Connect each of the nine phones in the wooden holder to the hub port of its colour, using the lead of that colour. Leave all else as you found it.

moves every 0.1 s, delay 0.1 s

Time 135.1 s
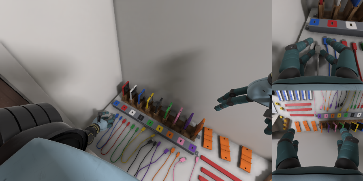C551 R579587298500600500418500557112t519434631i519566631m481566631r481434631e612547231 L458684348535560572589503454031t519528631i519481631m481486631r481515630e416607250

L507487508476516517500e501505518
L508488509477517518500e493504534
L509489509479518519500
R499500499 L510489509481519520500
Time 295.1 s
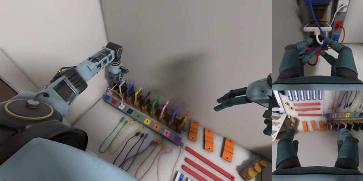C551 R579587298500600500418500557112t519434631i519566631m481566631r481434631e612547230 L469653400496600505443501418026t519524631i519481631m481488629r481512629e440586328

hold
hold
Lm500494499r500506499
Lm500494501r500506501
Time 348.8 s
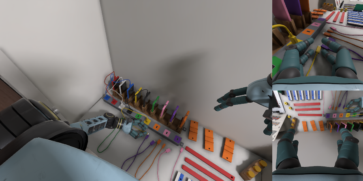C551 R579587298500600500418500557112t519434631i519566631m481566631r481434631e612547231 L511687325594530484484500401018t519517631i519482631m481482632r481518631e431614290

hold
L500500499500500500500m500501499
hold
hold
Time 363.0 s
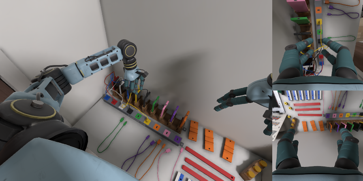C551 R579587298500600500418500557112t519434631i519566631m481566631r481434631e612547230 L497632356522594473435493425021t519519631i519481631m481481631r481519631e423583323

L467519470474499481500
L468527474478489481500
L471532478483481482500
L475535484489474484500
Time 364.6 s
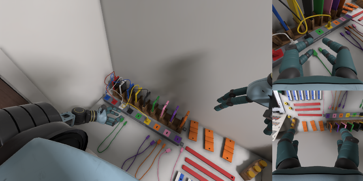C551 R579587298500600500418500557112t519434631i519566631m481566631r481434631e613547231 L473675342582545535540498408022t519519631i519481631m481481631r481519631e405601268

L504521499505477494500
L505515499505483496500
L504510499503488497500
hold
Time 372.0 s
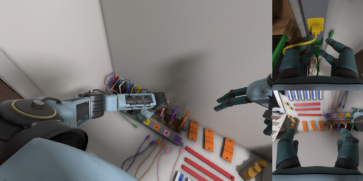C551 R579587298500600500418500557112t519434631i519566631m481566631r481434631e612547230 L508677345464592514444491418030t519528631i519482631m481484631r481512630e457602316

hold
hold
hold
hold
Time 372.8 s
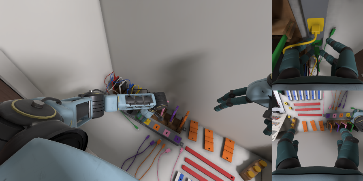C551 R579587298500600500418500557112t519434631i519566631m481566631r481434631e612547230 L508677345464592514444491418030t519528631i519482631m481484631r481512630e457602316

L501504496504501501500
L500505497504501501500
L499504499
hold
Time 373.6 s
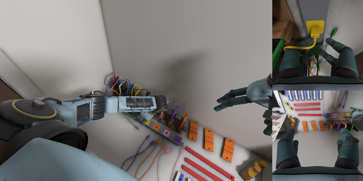C551 R579587298500600500418500557112t519434631i519566631m481566631r481434631e612547230 L508679344463591518443494418030t519528631i519482631m481484631r481512630e458603315

hold
L498499500
hold
L498499500
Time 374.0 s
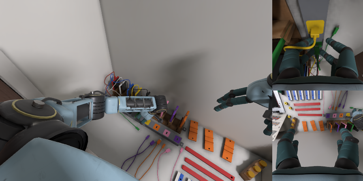C551 R579587298500600500418500557112t519434631i519566631m481566631r481434631e612547230 L507679344463591518443494418030t519528631i519482631m481484631r481512630e457603315

hold
hold
hold
L499501500
L498502501
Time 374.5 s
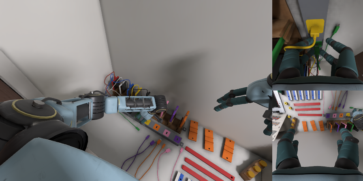C551 R579587298500600500418500557112t519434631i519566631m481566631r481434631e612547230 L507680345463591518443494418030t519528631i519482631m481484631r481512630e457603315

L498502501
L498502500
L498502499499500497500
L498503499498500495500
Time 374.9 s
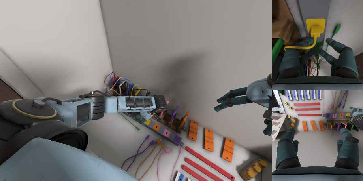C551 R579587298500600500418500557112t519434631i519566631m481566631r481434631e612547230 L507680345464592518443494418030t519528631i519482631m481484631r481512630e457603315

L498504499497500493500
L498504499497500493500i500499501
hold
Li500498502
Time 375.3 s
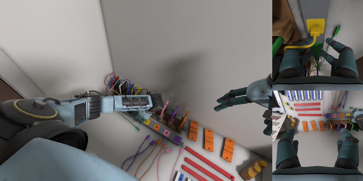C551 R579587298500600500418500557112t519434631i519566631m481566631r481434631e612547231 L507681345471595516443496418030t519528631i519482631m481484631r481512629e453603316

hold
hold
L498506500496500493500
L497508500492500487500i500499500
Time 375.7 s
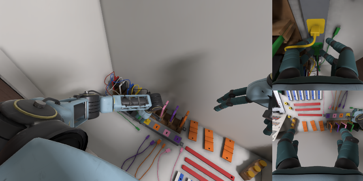C551 R579587298500600500418500557112t519434631i519566631m481566631r481434631e612547231 L507681346474595515443497418029t519528631i519483631m481484631r481512629e452603316

L496510500491500483500i500498499
L495510500491500484500i500496499
L495508500494500489500i500495500
Li500494501
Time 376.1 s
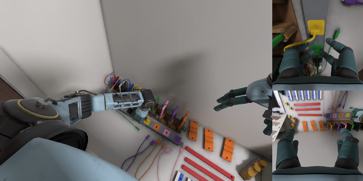C551 R579587298500600500418500557112t519434631i519566631m481566631r481434631e612547231 L507682346492600506442500418030t519528631i519482630m481484631r481512629e444603316

L498502500i500495502
L499498499
L499498499
Li500503500
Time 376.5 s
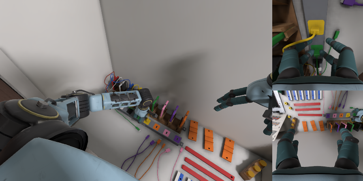C551 R579587298500600500418500557112t519434631i519566631m481566631r481434631e612547231 L507682345493600505442500418034t519528631i519478632m481484631r481512629e443602315

L499499499
Lr500488495
Lm500513495
Lm500509497r500492497
Lm500492500r500505499
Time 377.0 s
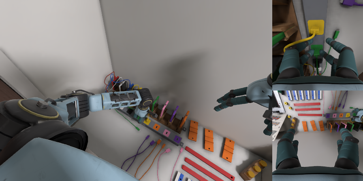C551 R579587298500600500418500557112t519434631i519566631m481566631r481434631e612547230 L506682345493600504442500418031t519528631i519481631m481483631r481512629e443602315

Lm500493500
Lm500494499r500505499
Lm500497500r500507500
Lm500501500r500504502
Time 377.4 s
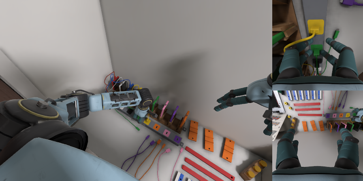C551 R579587298500600500418500557112t519434631i519566631m481566631r481434631e612547230 L506682345493600504442499418031t519528631i519481631m481477631r481517628e443602315

Lr500502502
Lr500499502
hold
Lr500499501
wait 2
L498489497499500499500t500495500m500502500r500501500e495495505
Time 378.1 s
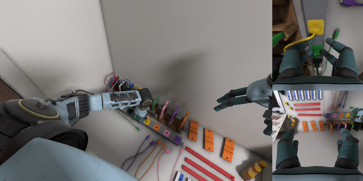C551 R579587298500600500418500557112t519434631i519566631m481566631r481434631e612547230 L507682345493600504442499418031t519528631i519481631m481479631r481518631e443602315

L497479494498500497500
L492471486494500492500t500495500m500502500
L488469478490500486500t500494500m500501500
L484475473485499480500t500497499i500505499m500504499r500496499
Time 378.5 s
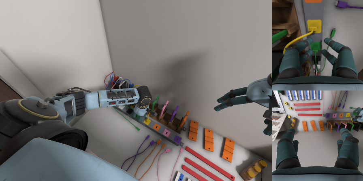C551 R579587298500600500418500557112t519434631i519566631m481566631r481434631e612547230 L505674342499600500442500418026t519523631i519481631m481479631r481519631e433598316

L482483472482498475500t500494498i500511497m500511497r500489497
L484493476481495472500t500498500i500499500m500501500r500500501
L487500481482493471500r500503501
L490506487483490471500t500501501
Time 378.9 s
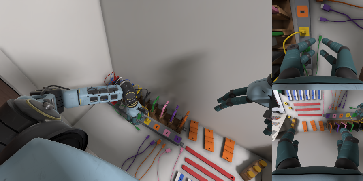C551 R579587298500600500418500557112t519434631i519566631m481566631r481434631e612547230 L501669333529594480445499417016t519518630i519486630m481485630r481514630e417593312

L492510492484488471500
L493513496485486471500
L493516498487485471500
L494520501489484471500
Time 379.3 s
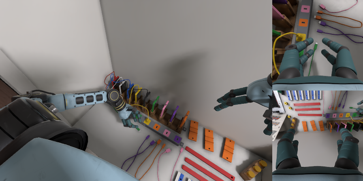C551 R579587298500600500418500557112t519434631i519566631m481566631r481434631e612547230 L499672330562572470457499410021t519519631i519481631m481481631r481519631e412595303

L496522502491484472500
L499522503493485475500
L500520503495487479500
L501515502497490484500
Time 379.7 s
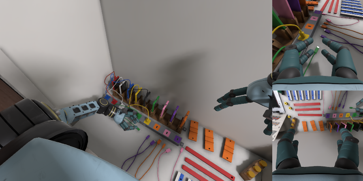C551 R579587298500600500418500557112t519434631i519566631m481566631r481434631e612547231 L498679331587544477475500403021t519519631i519481631m481481631r481519631e420607293

L502511501498492488500
L501506500
hold
hold
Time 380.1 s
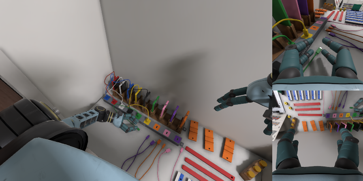C551 R579587298500600500418500557112t519434631i519566631m481566631r481434631e612547230 L498683332594531484483500401021t519519631i519481631m481481631r481519631e425611291

L500500499500500500500
hold
hold
L503500498500501500500t500499500i500501500m500501500r500499500
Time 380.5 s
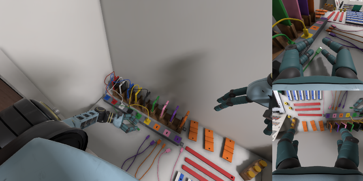C551 R579587298500600500418500557112t519434631i519566631m481566631r481434631e612547231 L498683332594531484483500401021t519519631i519481631m481481631r481519631e426611291

L505500497t500496499i500506498m500506498r500494498
L508502496500502500500t500499500i500501500m500501500r500499500
L510504496500503500500t500497499i500505499m500505499r500495499
L508507497t500501501i500498501m500498501r500502501
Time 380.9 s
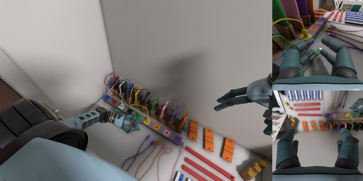C551 R579587298500600500418500557112t519434631i519566631m481566631r481434631e612547231 L501684331593531482481500402016t519517631i519484630m481484630r481516630e428612292

L504508498
L501507499
L500506498500501500500
L499503498500502500500
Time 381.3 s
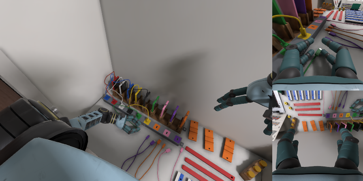C551 R579587298500600500418500557112t519434631i519566631m481566631r481434631e612547230 L502686331593531480480499402019t519518632i519483631m481483631r481517631e432613294

L498501497500504500500
L498500496500507500500
L498499494500510500500
L497499493500512500500
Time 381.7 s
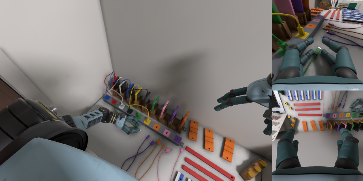C551 R579587298500600500418500557112t519434631i519566631m481566631r481434631e612547231 L501687330592530473472499404019t519518632i519483631m481482631r481518631e434613296

L496499493500512500500
L497499494500511500500
L498499494500510500500
L498499495500508500500
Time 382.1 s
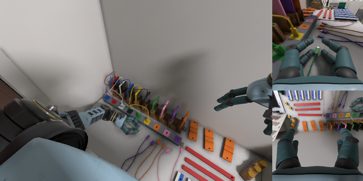C551 R579587298500600500418500557112t519434631i519566631m481566631r481434631e612547230 L500687327587530461459499409019t519518632i519483631m481482631r481518631e439612301

L498499497500505501500
L500499499500503501500
L501499501
hold
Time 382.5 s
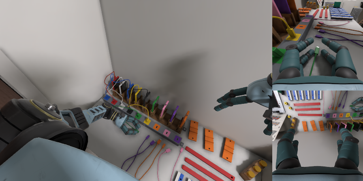C551 R579587298500600500418500557112t519434631i519566631m481566631r481434631e612547230 L500687327585531457455499411019t519518632i519483631m481482631r481518631e442611303

hold
hold
hold
Lt500494500i500505500m500505500r500495500
hold
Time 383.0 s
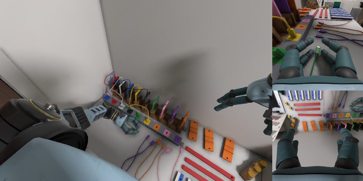C551 R579587298500600500418500557112t519434631i519566631m481566631r481434631e612547230 L500687327585531457455499411017t519517632i519483631m481483631r481517631e442611303

Li500505500m500505500r500495500
Lt500496499i500504499m500504499r500496499
Lt500493497i500510496m500510496r500490496
Lt500499500i500501500m500503500r500497500
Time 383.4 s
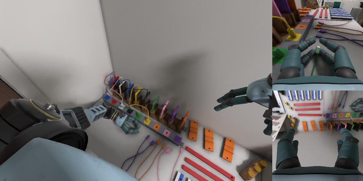C551 R579587298500600500418500557112t519434631i519566631m481566631r481434631e612547230 L500687327585531457455499411004t519510631i519489630m481487631r481513631e442611303

hold
Lt500503501m500503500
Lr500497499
Lr500496499
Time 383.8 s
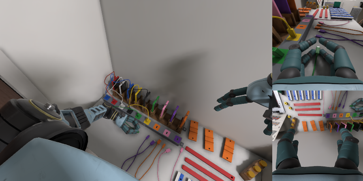C551 R579587298500600500418500557112t519434631i519566631m481566631r481434631e612547230 L500687327585531457455499411005t519511631i519489631m481487632r481513632e442611303

Lm500504499
Lr500495498
Lt500512500i500493500m500513495r500487495
hold
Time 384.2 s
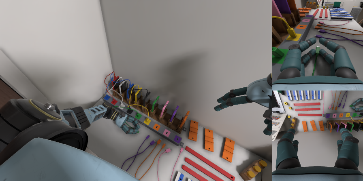C551 R579587298500600500418500557112t519434631i519566631m481566631r481434631e612547230 L500687327585531457455499411009t519513631i519488631m481488632r481512632e442611303

Li500493500
Li500493500
hold
Li500496500
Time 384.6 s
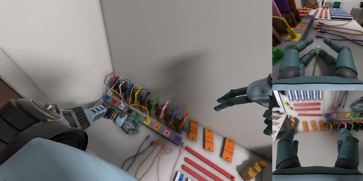C551 R579587298500600500418500557112t519434631i519566631m481566631r481434631e612547230 L500687327585531457455499411027t519523631i519480631m481488632r481512632e442611303

hold
hold
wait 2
L500496499
L499491499501500500500
